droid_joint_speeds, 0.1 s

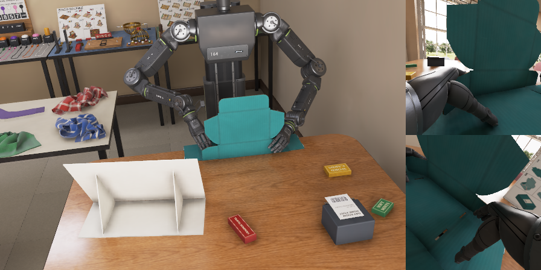R joints 20 53 -51 115 32 -45 50, 438 -149 794, -6 29 -95, 97 22 1, 81, tips 13 -11 103, 18 88 105, 3 90 106, -11 90 102, -23 88 86. L joints 17 44 -56 87 32 12 58, 492 114 774, 23 -80 -56, -93 0 -38, 81, tips 23 13 103, 18 -79 106, 3 -90 105, -11 -90 102, -24 -88 86. Torso joints 734. Base. Camera 1999 -222 1666, -88 3 -47, 8 99 -8

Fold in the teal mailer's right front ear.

[-0.84, 0.46, 0.43, 0.34, -0.36, 0.53, 0.77, 0.00, 0.000, 0.000, 0.000, 0.000, 0.000, 0.000, 0.000, 0.000, 0.000, 0.000, 0.000, 0.000, 0.000, 0.000, 0.000, 0.00, 0.00, 0.00, 0.00, 0.00, 0.00, 0.00, 0.00, 0.000, 0.000, 0.000, 0.000, 0.000, 0.000, 0.000, 0.000, 0.000, 0.000, 0.000, 0.000, 0.000, 0.000, 0.000, 0.000, 0.000, 0.000, 0.00]
